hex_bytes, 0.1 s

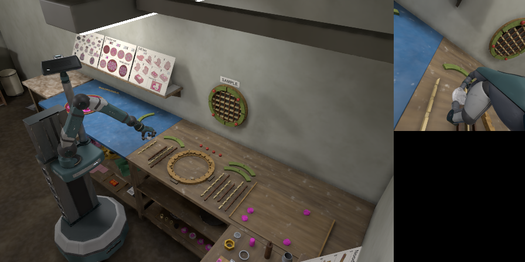R -365 1292 1675, 0 100 0, 88 0 48, 21, tips 17 22 107, 17 70 107, 7 45 63. Base. Camera 1393, -1 59 81, 100 1 0

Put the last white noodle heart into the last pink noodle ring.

800800800800800800F298008008008008008008008008006618007FF
